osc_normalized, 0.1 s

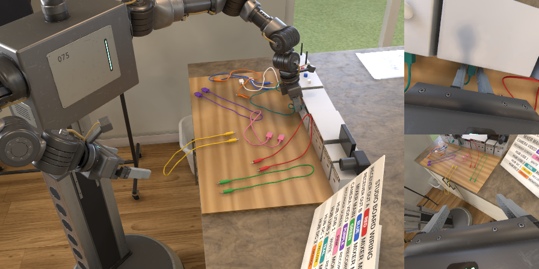R 432 -146 357, 5 75 -66, 100 -6 0, 110. L 444 662 65, 19 18 -97, 69 -73 0, 25. Base. Camera 1078 -603 1028, -52 59 -62, 77 63 -6

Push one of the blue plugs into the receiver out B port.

[0.000, 0.000, 0.000, 0.000, 0.000, 0.000, -1.00, -0.009, -0.003, 0.027, 0.000, 0.000, 0.000, 0.42, 0.000, 0.000, 0.000]
